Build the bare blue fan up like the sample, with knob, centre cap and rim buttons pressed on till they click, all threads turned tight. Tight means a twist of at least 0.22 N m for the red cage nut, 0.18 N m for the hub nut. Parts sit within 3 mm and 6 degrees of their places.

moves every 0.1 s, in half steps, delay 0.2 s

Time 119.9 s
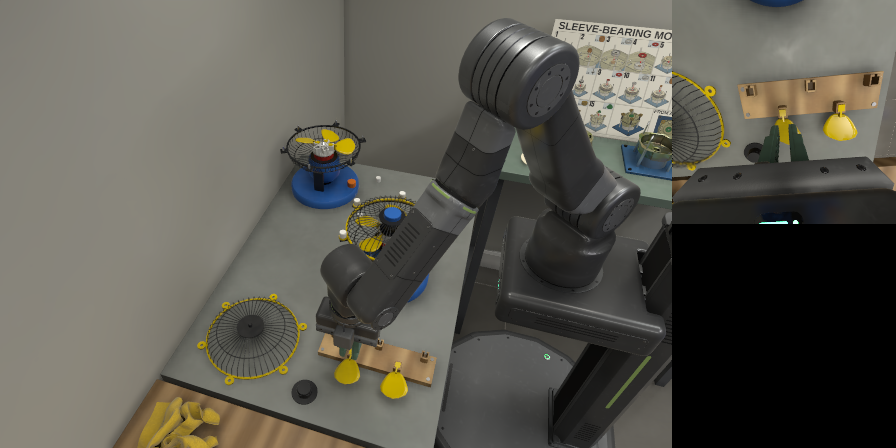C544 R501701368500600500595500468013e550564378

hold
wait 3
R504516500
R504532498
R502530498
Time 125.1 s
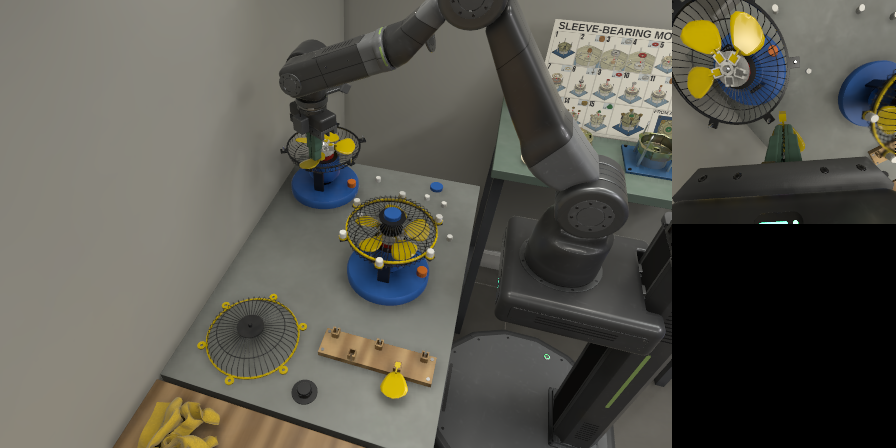C544 R482666484500600500565500424002e549561440

R485508586500512500500
R492516557
R497522528502502502500
R501514508
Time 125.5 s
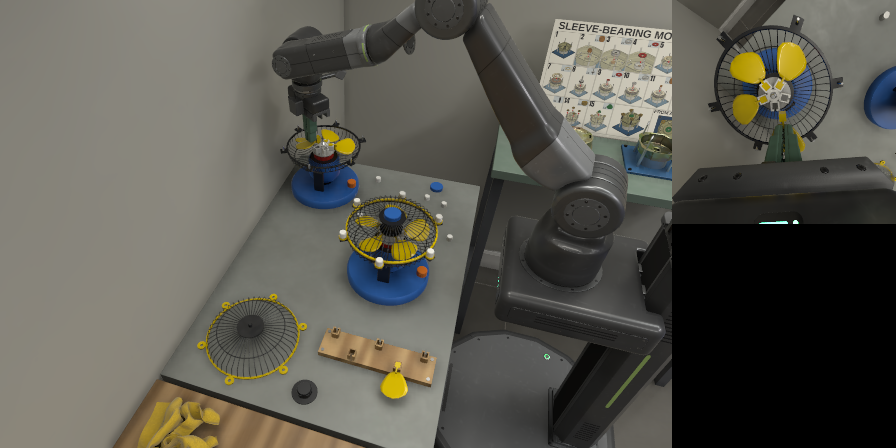C544 R479669502501600499558499419002e544569450

hold
hold
hold
hold
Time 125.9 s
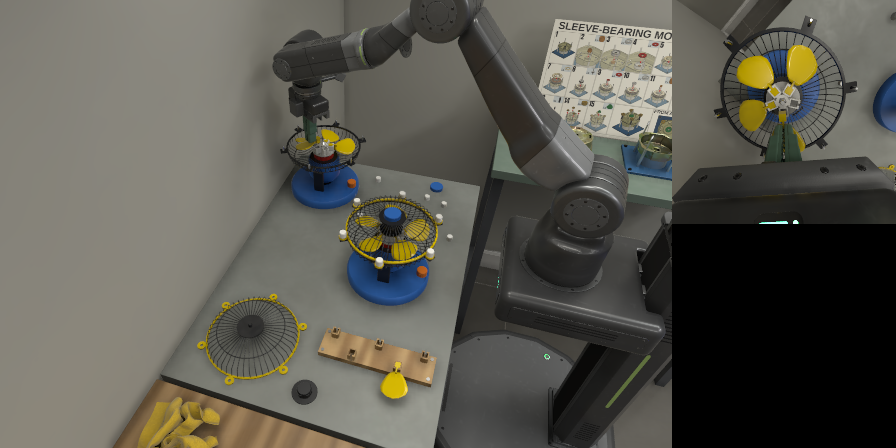C544 R479671503500600500558500419002e543570451

R500500496
R499500494
hold
hold
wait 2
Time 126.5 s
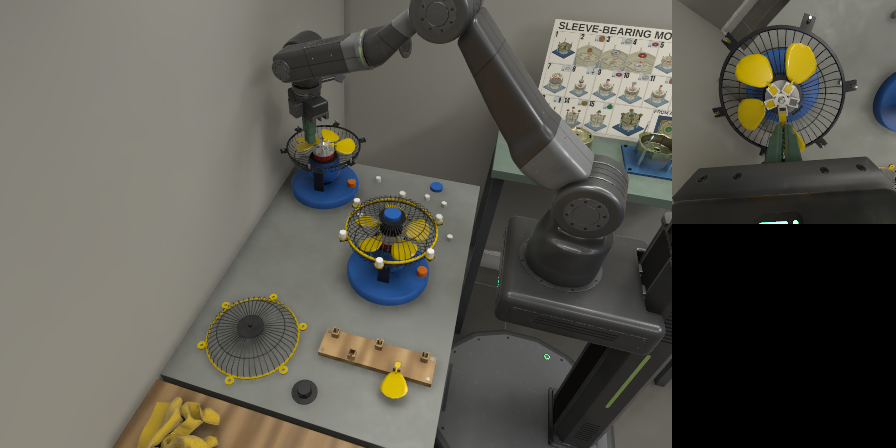C544 R479671503500600500558500419002e543570451

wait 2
R502508500498502496500
R502518500497502494500
R502518500
R502512498
R502504498500500500500
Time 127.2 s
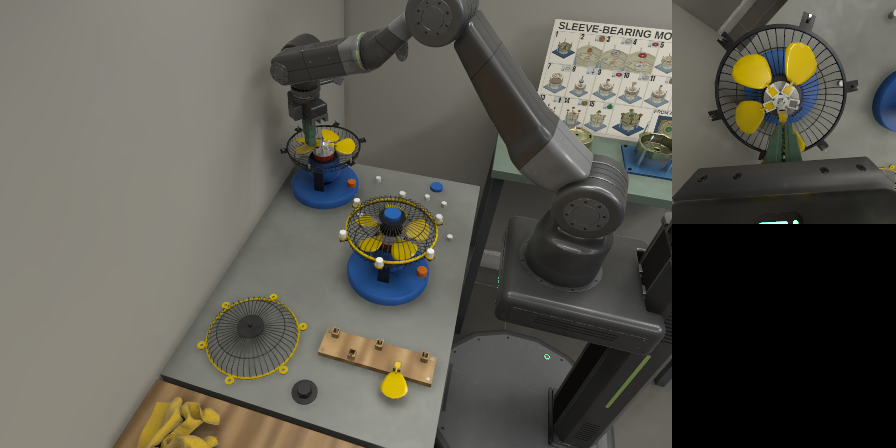C544 R479674503502600499557498418002e541572452

hold
hold
hold
R502508498498500502500
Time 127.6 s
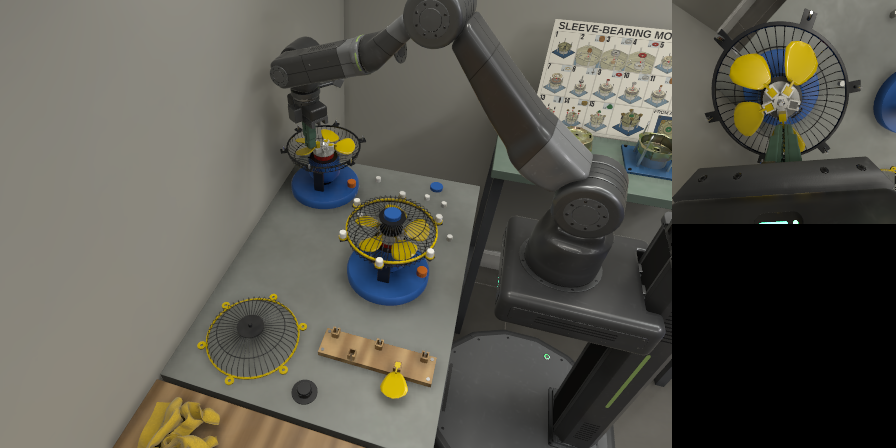C544 R479675503503600499557497418002e541572452

R502516500498500504500
R502514500
hold
hold
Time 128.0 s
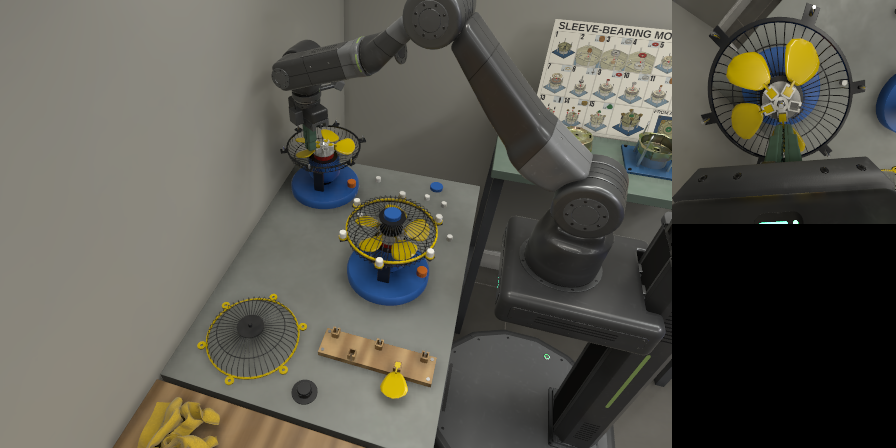C544 R479677503501600498557498418002e541573453

hold
R502498498500500500511
hold
hold
hold
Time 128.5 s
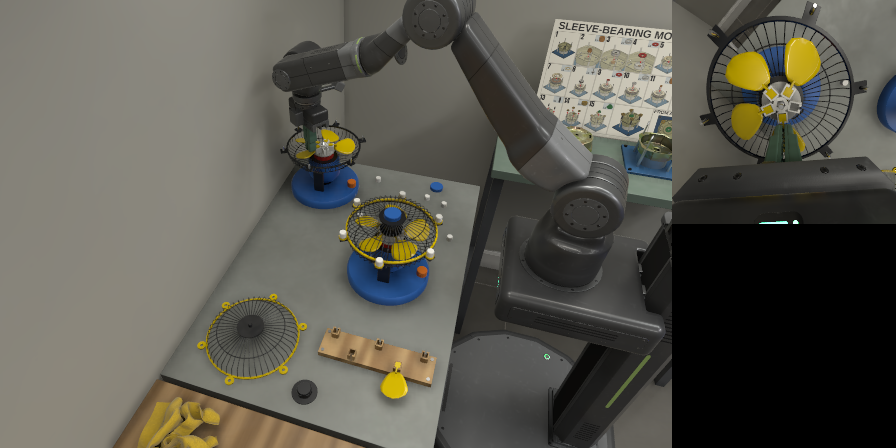C544 R479678503501600498557498418002e541573453

hold
hold
hold
hold
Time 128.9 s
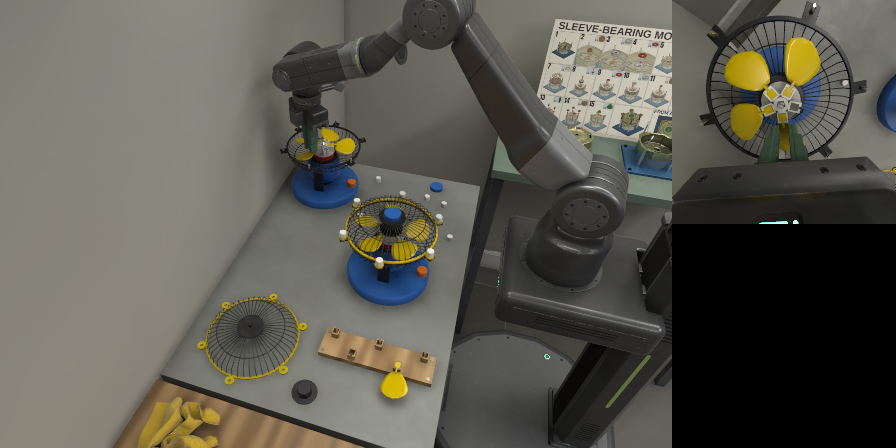C544 R479678503501600498557498418013e541573453

R502482500
R502466496
R506460481500498500500
R514464460500494500500
R523472431500490500500
R530480406500490500500
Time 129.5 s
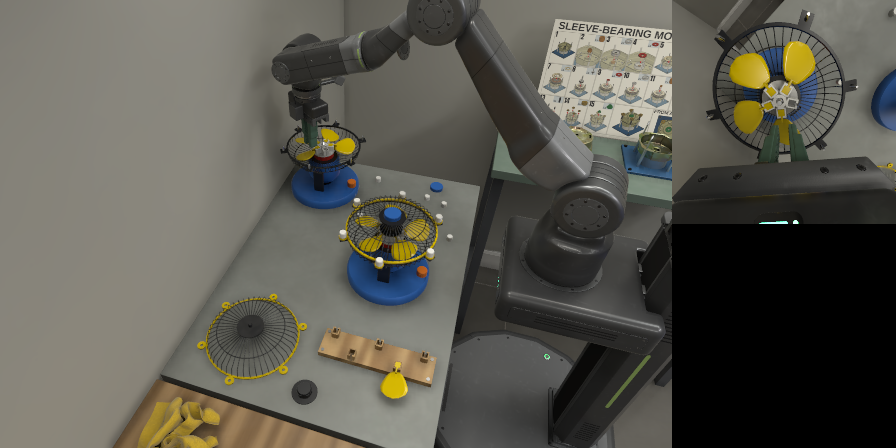C544 R479672502501600498558498418013e543570451

R534486392500488500500
R536488391500488500500
R534488392500488500500
R534488392500488500500
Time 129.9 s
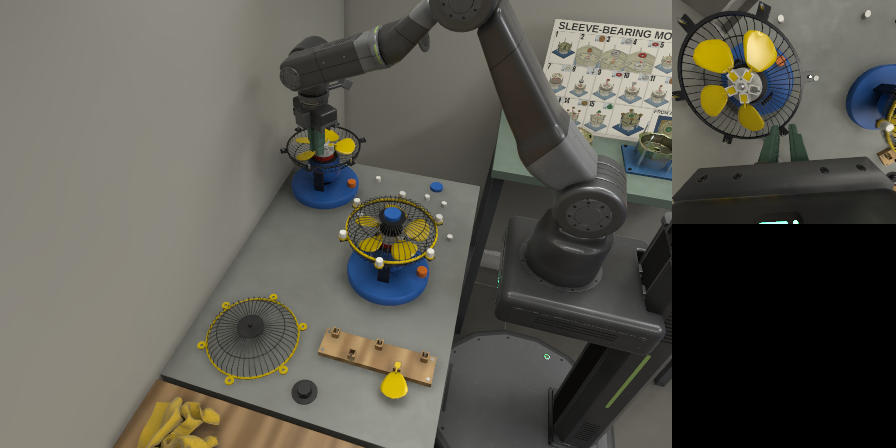C544 R486668481501600498565498424013e552558437

R534488392500486500500
R535486394500486500500
R535486394500488500500
R536488391498488500500
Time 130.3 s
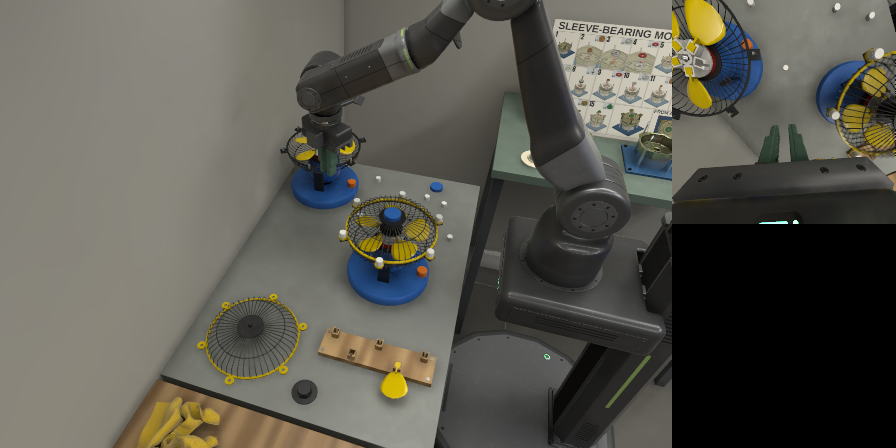C544 R492666461501600499571499429013e558552428

R534488392498488500500
R535488394500488500500
R535488394500488500500
R535488394498486500500
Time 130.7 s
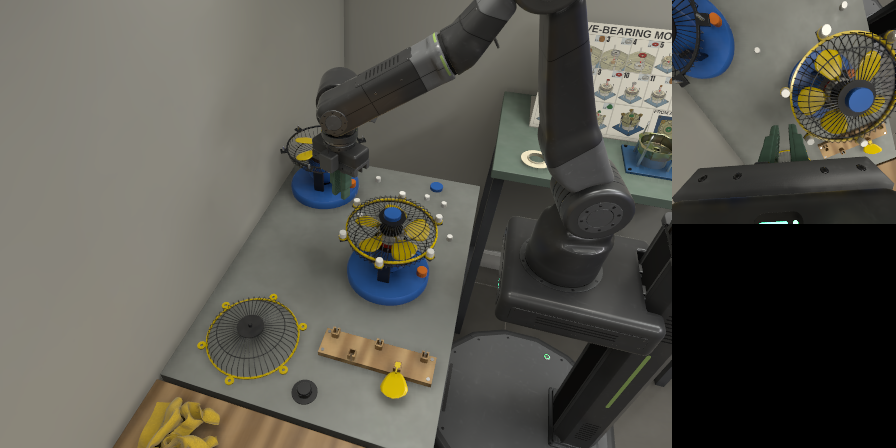C544 R500663435501600499578499437013e570545415

R535494394498486500500
R535504394500488500500
R535522396500488500500
R533536400498486500500
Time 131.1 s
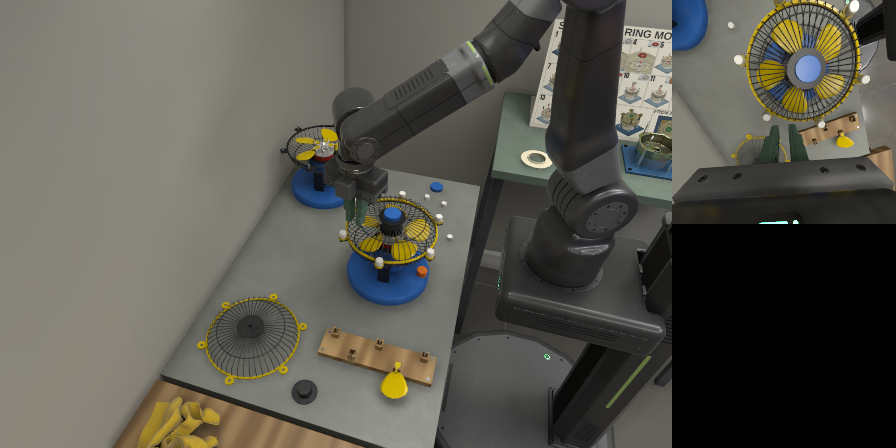C544 R507661412501600500584499445013e577542407

R530552406498486500500
R527564413500486500500
R527570417500488500500
R525572419498488500500
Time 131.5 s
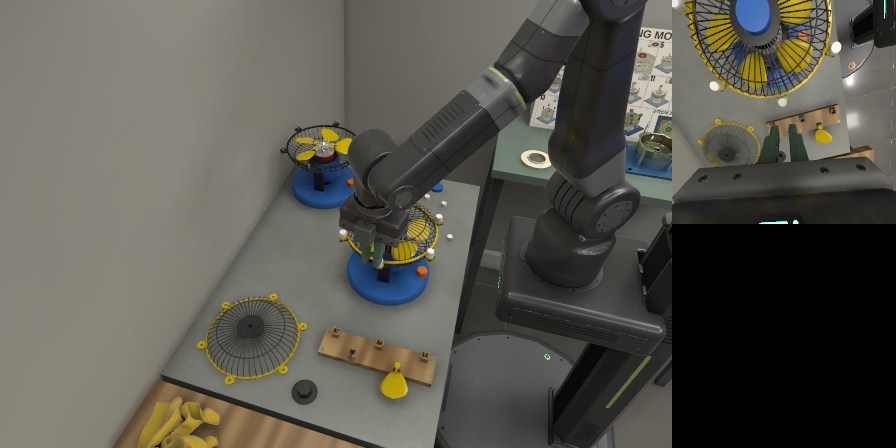C544 R514670391500600500589500454013e575544397

R528572421498488500500
R526572421498488500500
R526570423498488500500
R524568429500488500500
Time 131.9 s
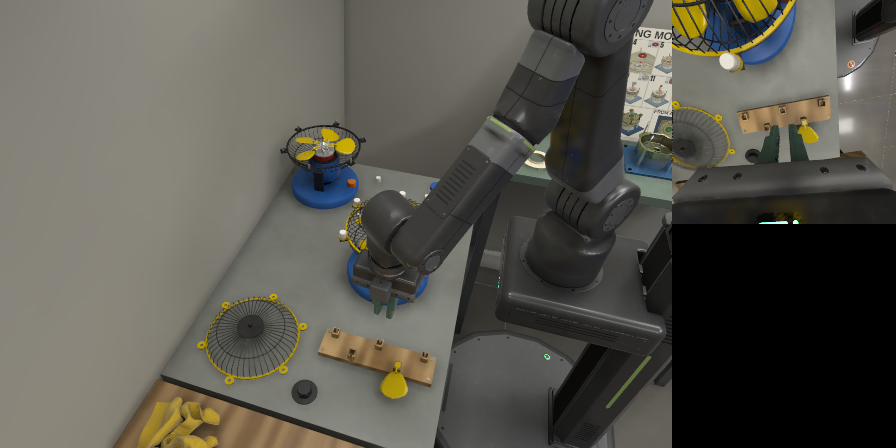C544 R518684376500600500592500461013e569549387

R517556452
R508542477498496502500
R504522496
hold
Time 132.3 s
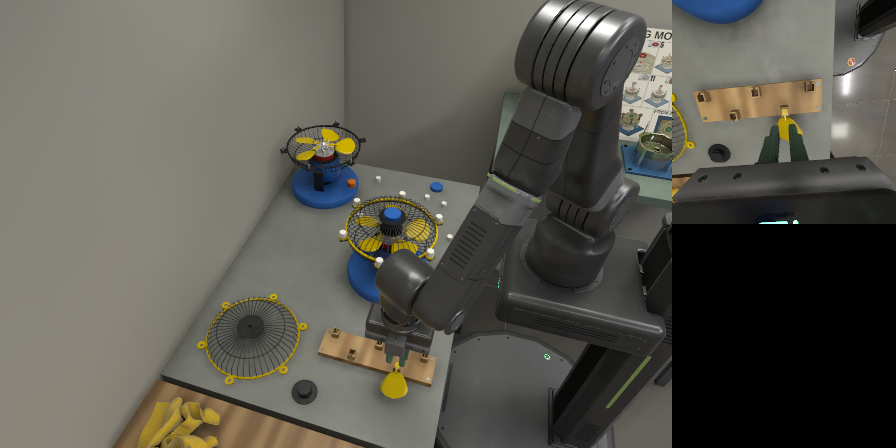C544 R523699361500600501595500468013e562558372

hold
hold
hold
hold
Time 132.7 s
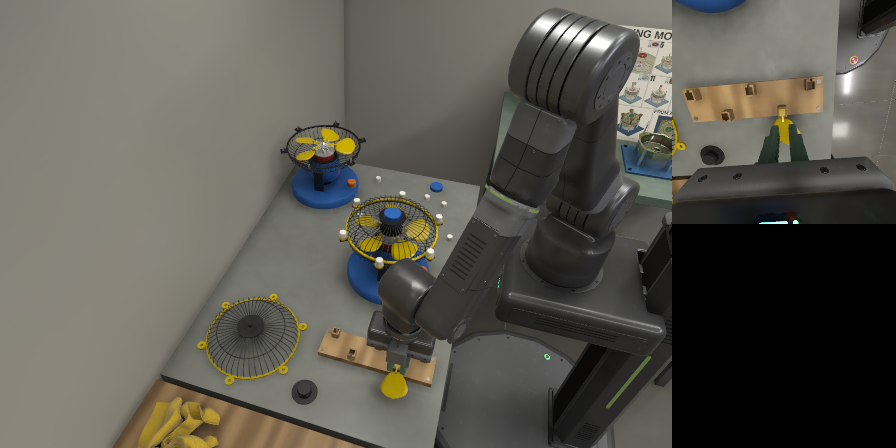C544 R523701360500600500595500469013e562559371

R498498504
hold
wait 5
R502516500500500498500
R502532500
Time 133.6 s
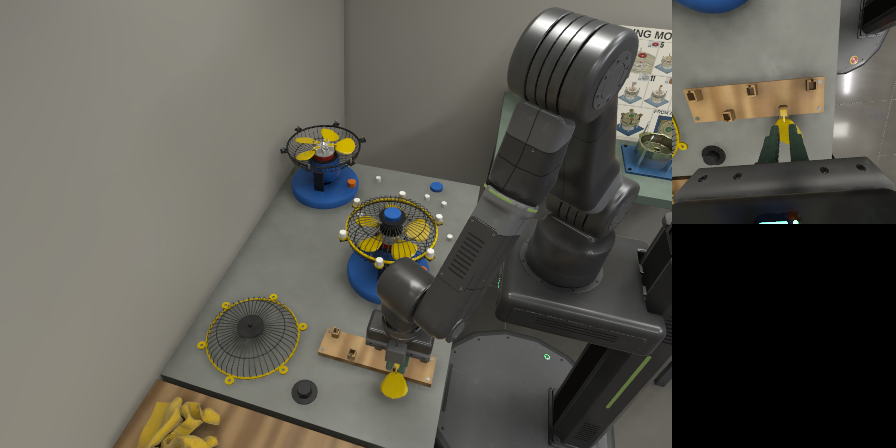C544 R523701361500600500595500469013e562559372

R502532500
R502520502
R502510502
hold
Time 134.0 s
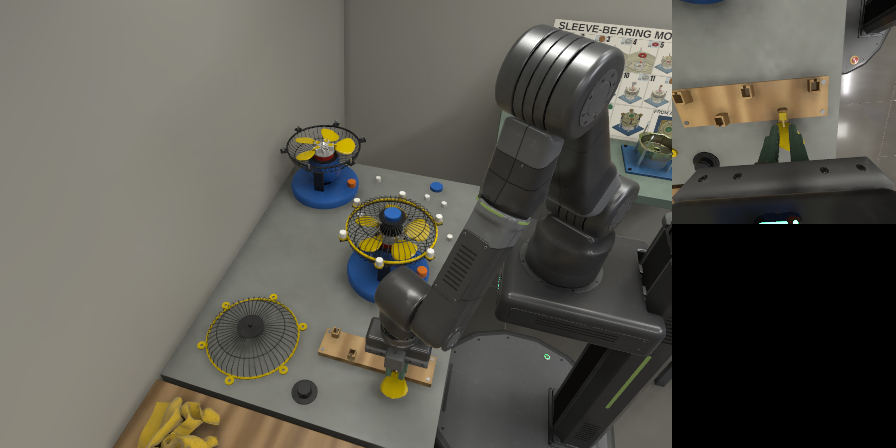C544 R523706360501600500595500469013e559562369

hold
R502500502500500500487
hold
hold
hold
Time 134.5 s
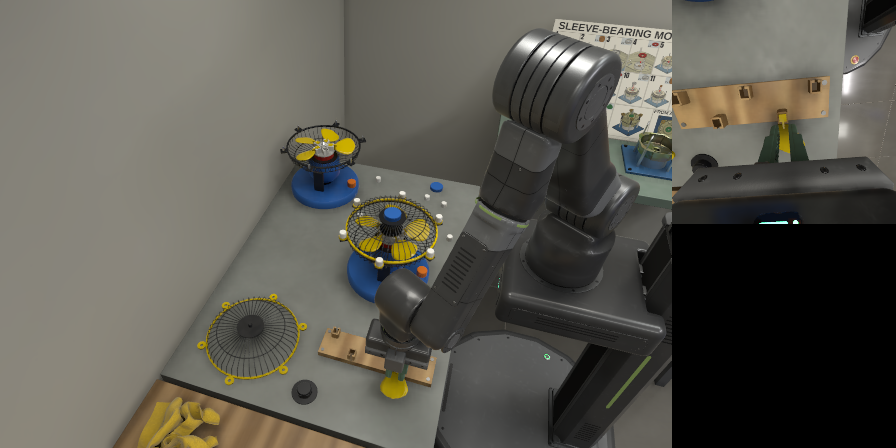C544 R523707360501600500595499469009e558563368

hold
hold
R500498502
R500496502
R502488502
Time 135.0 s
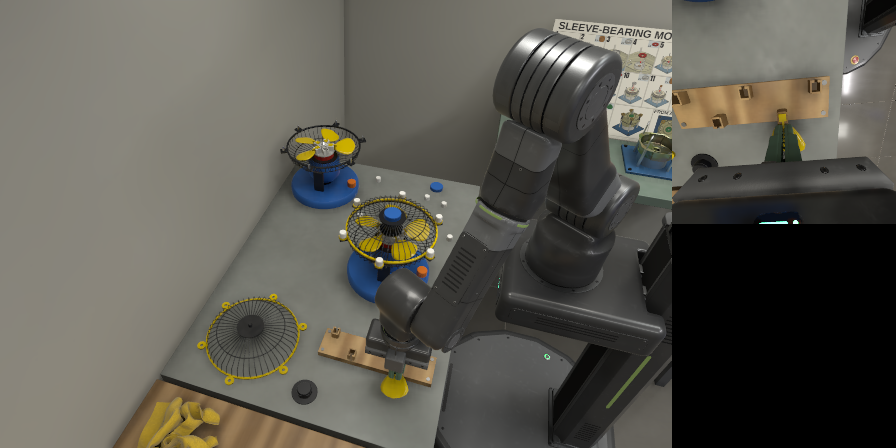C544 R523707360501600500595499469002e558563368

R502482502
R502478502
R500478502
R500472502
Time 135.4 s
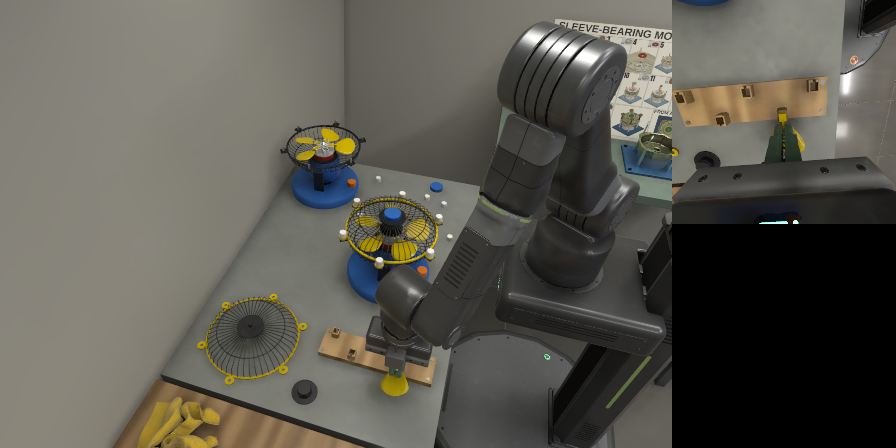C544 R523704361501600500595499469002e560561370

R500464504
R498446518500498500500
R492430539500494500500
R488422558500490500500
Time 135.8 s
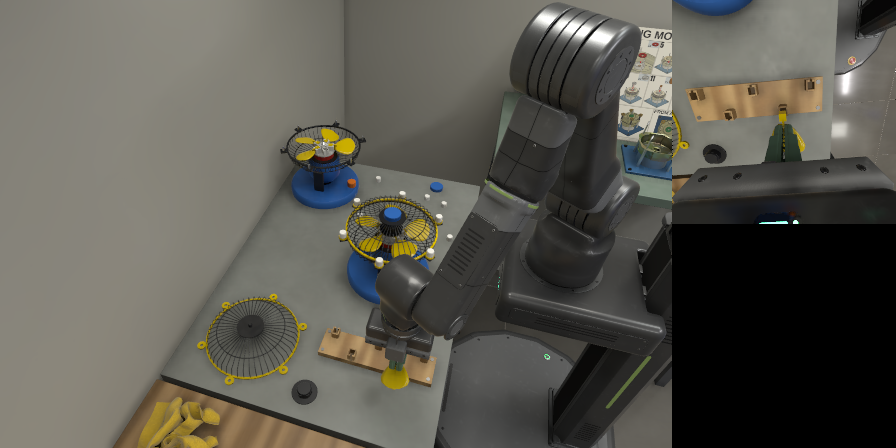C544 R523696362501600500595500469002e564556375

R484422572500488500500
R482422578502488500500
R482424578502488500500
R482424576502488502500
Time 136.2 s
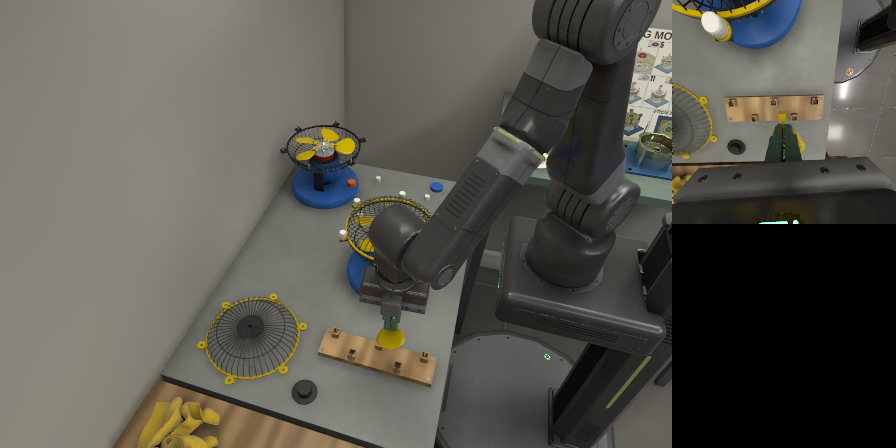C544 R519680376501600500597499477002e573547390

R482424578500488502500
R483426582500488500500
R481432585502488500500
R478442591502488500500
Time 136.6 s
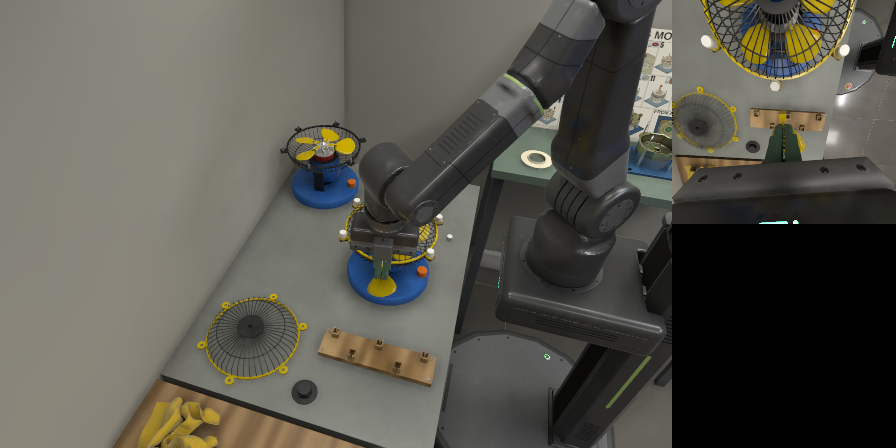C544 R516664393500600500599500486002e582541402

R478456597502488500500
R477472603500488500500
R475488605500486500500
R476500607502488500500
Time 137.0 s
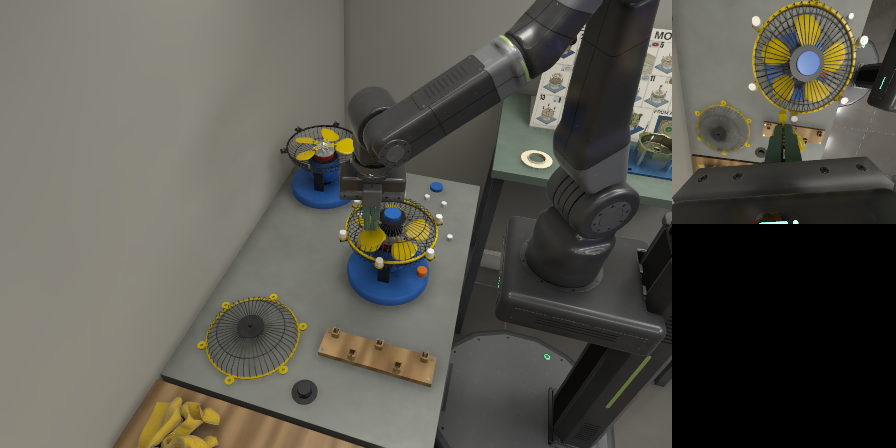C544 R511654413500600500600500495002e584539409

R476508607502488500500
R476512607502488500500
R475516605500488500500
R475518605500488502500
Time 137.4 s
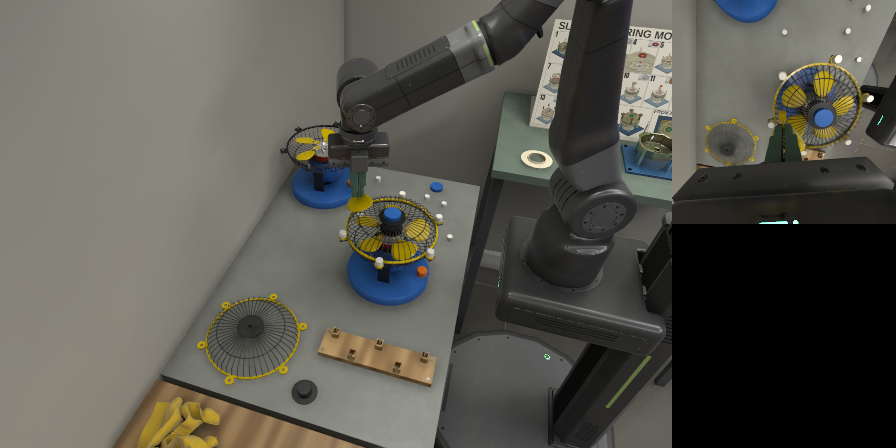C544 R505655436501600500600499504002e577542416

R475520605502488502500
R475520605502488502500
R475520603502488500500
R477520603502488500500
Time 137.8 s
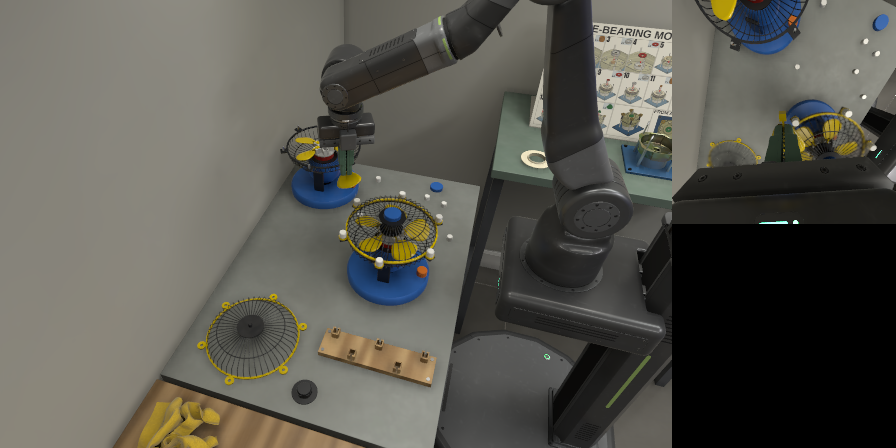C544 R500659458500600500599500513002e567546425

R477520603500488500500
R477520605500488502500
R477520603502488502500
R478520597502488500500
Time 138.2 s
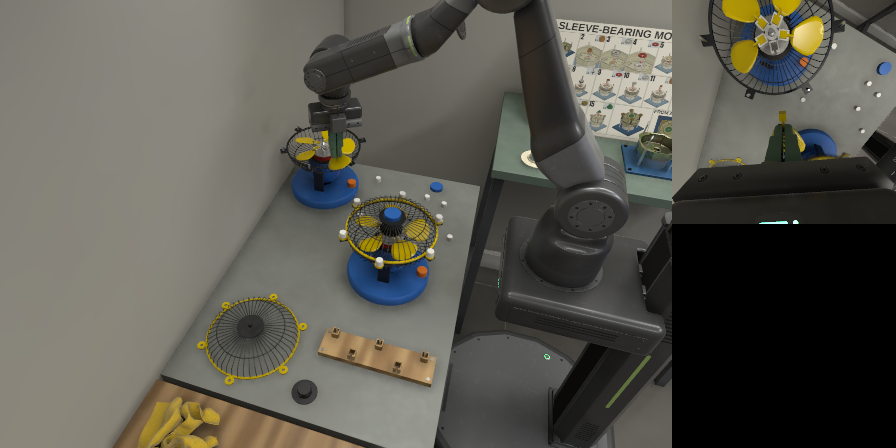C544 R494664481500600499597500522002e558554437

R481520587500490500500
R486524558500494502500
R495526527
R499516506502498500500
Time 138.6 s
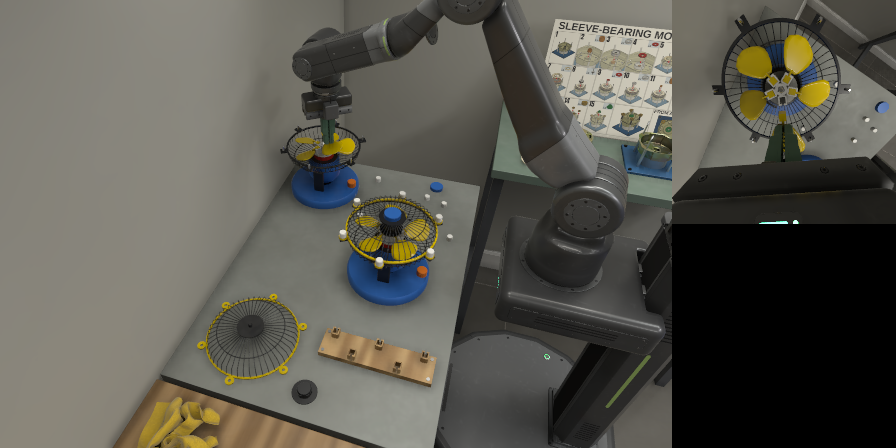C544 R490669499500600499596500529002e551562448

hold
hold
R502498498
hold
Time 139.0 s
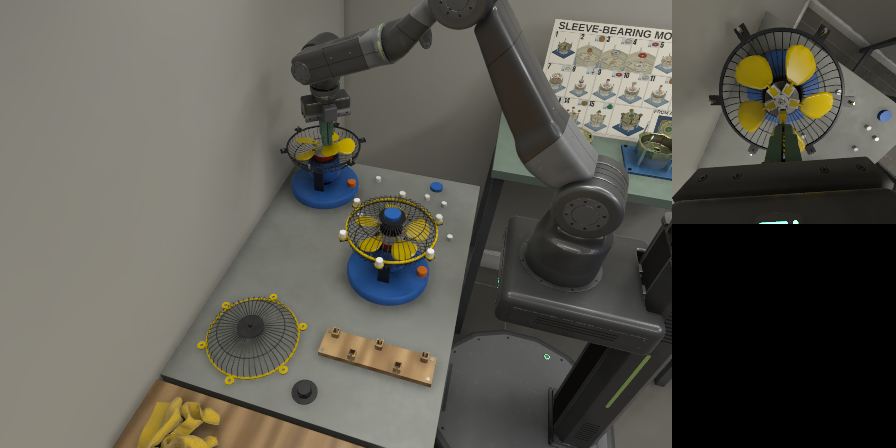C544 R490671500500600500595500530002e550563449

hold
R502498498
R504498496
hold
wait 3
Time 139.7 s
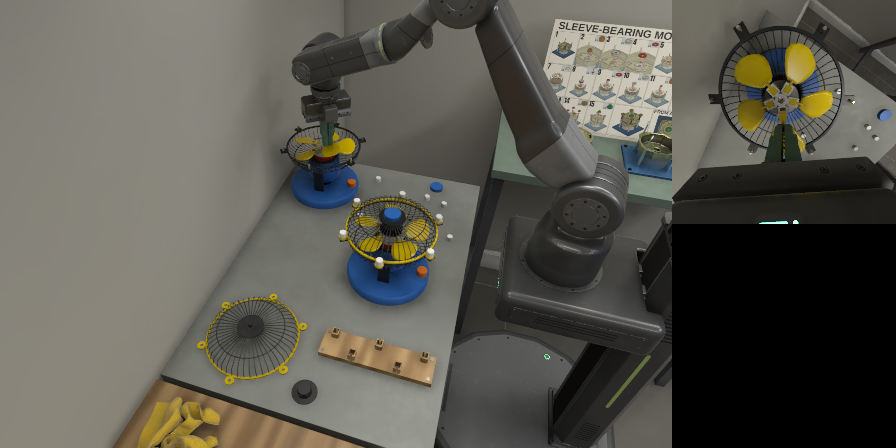C544 R490671499500600500595500530002e550563448

hold
hold
R502510498502500502500
R502520498504498502500
R502520496504498502500
R502514498
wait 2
